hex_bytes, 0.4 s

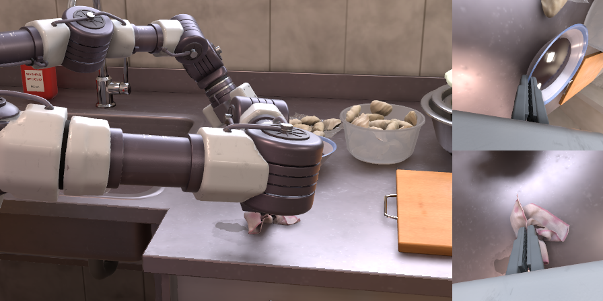R 58 622 1252, 16 80 58, 96 0 -27, 3. L 60 593 1495, 52 82 -24, 74 -57 -34, 2. Camera 627, -1 37 93, 100 2 0

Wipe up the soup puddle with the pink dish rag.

7D78CD7E3800800800FFF7FF802801800800800FFF
